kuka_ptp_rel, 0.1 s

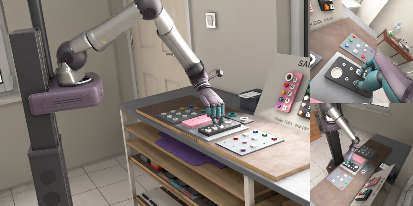R joints 19 64 31 91 91 -60 -43, 585 -82 64, 1 -2 -100, 29 -96 2, 12, tips 15 27 125, 15 64 124, 7 44 74, -10 40 66, -21 39 60. Torso joints 831. Base. Camera 145 -1604 639, 12 95 -29, 98 -16 -10

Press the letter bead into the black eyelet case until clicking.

PTP_REL {A1 0.26, A2 -1.09, A3 0.44, A4 0.51, A5 0.66, A6 -0.32, A7 -0.61}
GRIP(13.5)
SET_index({index_x -0.1, index_y 1.3, index_z 0.5})
